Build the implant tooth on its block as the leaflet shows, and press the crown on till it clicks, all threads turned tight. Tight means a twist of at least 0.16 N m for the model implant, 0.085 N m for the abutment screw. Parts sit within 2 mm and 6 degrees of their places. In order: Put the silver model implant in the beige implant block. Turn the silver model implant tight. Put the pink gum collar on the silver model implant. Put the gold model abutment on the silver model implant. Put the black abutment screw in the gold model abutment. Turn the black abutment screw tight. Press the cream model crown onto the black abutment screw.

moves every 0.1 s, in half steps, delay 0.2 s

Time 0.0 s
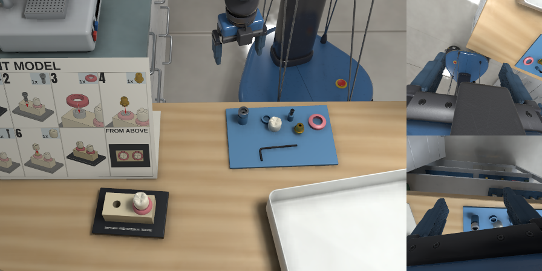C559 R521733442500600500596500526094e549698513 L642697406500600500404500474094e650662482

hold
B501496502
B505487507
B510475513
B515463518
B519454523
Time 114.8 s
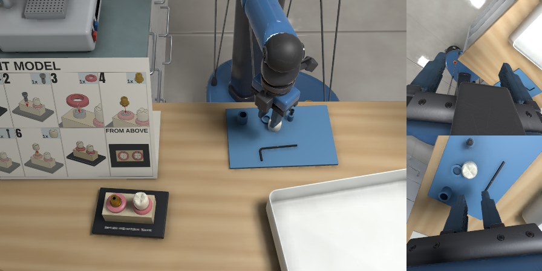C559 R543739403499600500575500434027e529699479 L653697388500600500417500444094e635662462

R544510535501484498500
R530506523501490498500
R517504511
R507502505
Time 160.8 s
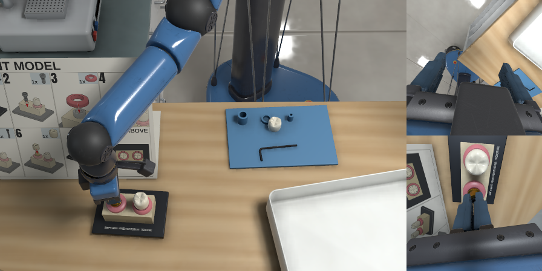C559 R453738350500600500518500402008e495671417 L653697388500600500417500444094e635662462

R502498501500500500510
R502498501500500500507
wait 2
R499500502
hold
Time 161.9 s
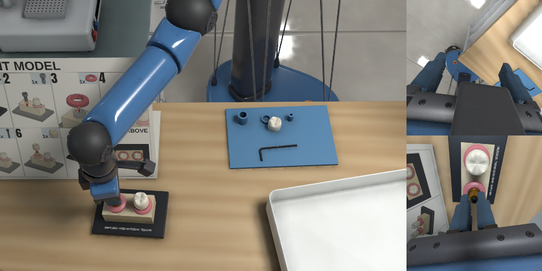C559 R453738350500600501518501402015e495671417 L653697387500600500417500444094e636662462

R531458504500508500500
R553466508500512500500
R576478513500516500500
R593492520500522500500
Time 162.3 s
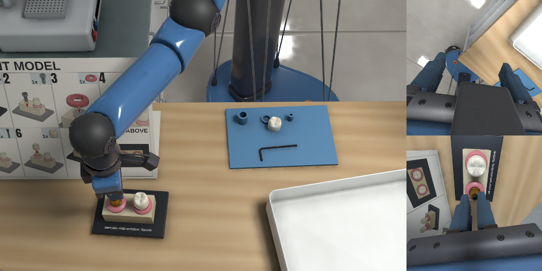C559 R456730350500600500515500401015e498674418 L653697387500600500417500444094e635662462

R603500528500528500500
R605510538501532498500
R602516545501534498533
R594520555501536498500
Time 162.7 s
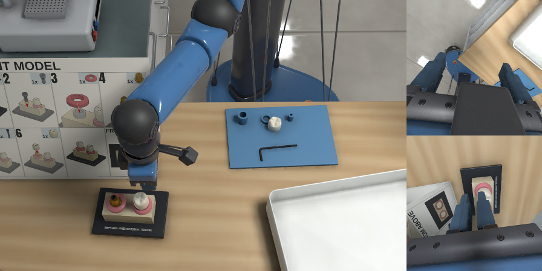C559 R479728355499600500496500400015e512686429 L653697387500600500417500444094e635662462

R588524565501538498500
R581526571500540500500
R578526574500540500500
R580526575501538498500
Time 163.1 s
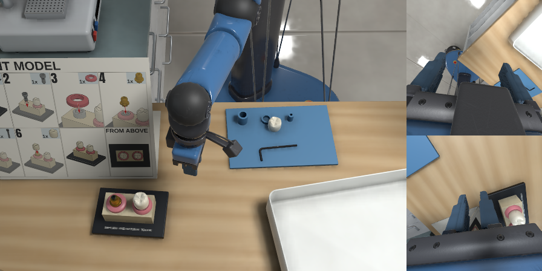C559 R497732366500600500472500404029e520693441 L653697387500600500417500444094e635662462

R581526573501536498500
R581526571501536498500
R583524568501534498500
R584522566500530500500
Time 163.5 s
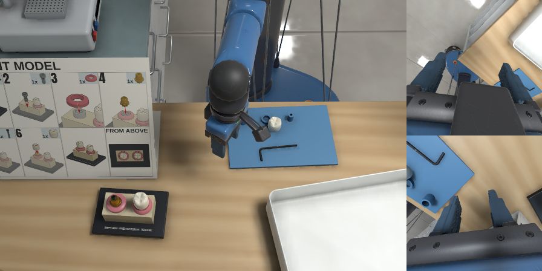C559 R515737383500600499445499417048e528698460 L653697388500600500417500444094e635662462

R582522563500526500500
R571520554501520498500
R558516545501514498500
R543512532501508498500
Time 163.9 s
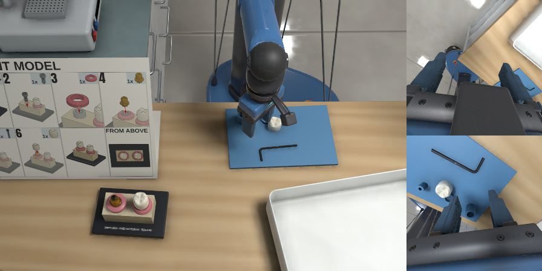C559 R533742398499600499427499432048e530699477 L653697388500600500417500444094e635662462

R528508522501504498500
R514504512
R507502505
hold
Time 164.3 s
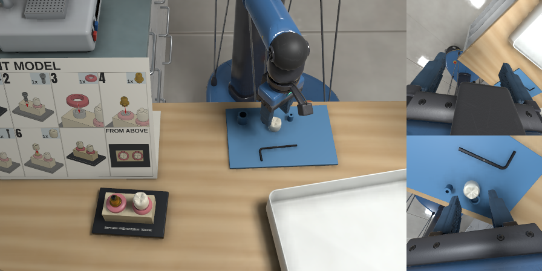C559 R544745406500600500422500438048e527698484 L653697388500600500417500444094e635662462

hold
hold
R498506499500496500500
R499514497500492500500
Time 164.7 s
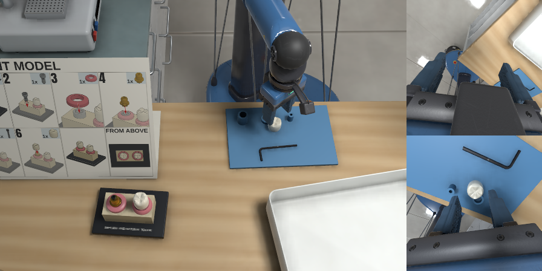C559 R544745406500600500422500438048e527698484 L653697388500600500417500444094e635662462

R499522497500490500500
R499526497500490500500
R501530498500492500500
R500528500500494500500
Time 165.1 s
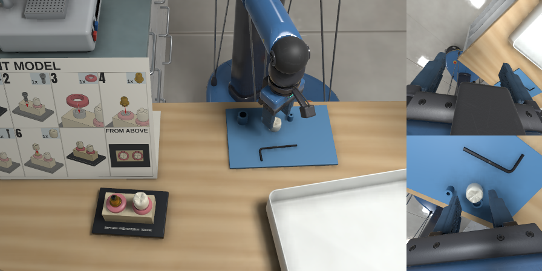C559 R544749406500600500426500433048e528698484 L653697388500600500417500444094e635662462

R500522500
R500516500
R500508500
hold
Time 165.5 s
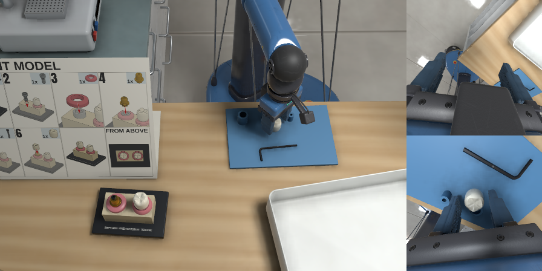C559 R544755406500600500428500431048e528698484 L653697388500600500417500444094e635662462

hold
R500500500500500500460
R500500500500500500460
R500500500500500500460
hold
R499498502500500500465
